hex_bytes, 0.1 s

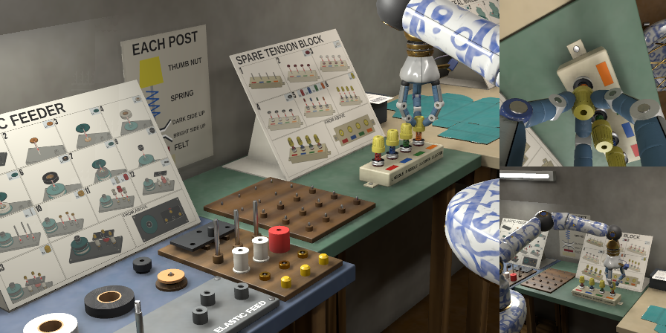R 366 489 1712, 0 100 0, -10 0 -100, 18, tips 0 -17 145, 16 9 146, -13 9 146. Base. Camera 582, -1 32 95, 100 4 0

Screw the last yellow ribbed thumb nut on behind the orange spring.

7F17F68027FF801819F728007BF80D85982781A7B282781A800800800
